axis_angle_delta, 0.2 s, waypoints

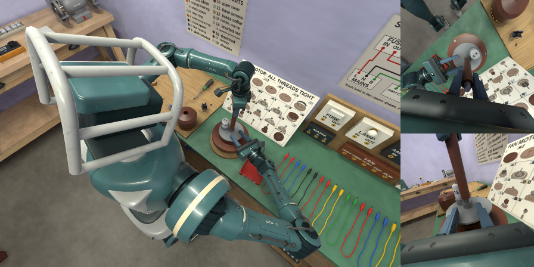R 440 -82 132, 29 95 -8, 96 -29 0, 40. L 452 -44 273, 0 0 -100, 78 63 0, 23. Base. Camera -10 -288 928, 36 37 -85, 67 -74 -3

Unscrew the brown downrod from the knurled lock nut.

right position: 0.7 2.0 0.0; rotation: -0.72 -0.13 -0.68 0.1
left position: 0.0 0.0 0.0; rotation: 0.71 -0.32 0.63 0.1; gripper: 1.3
base: 0.0 0.0 0.0
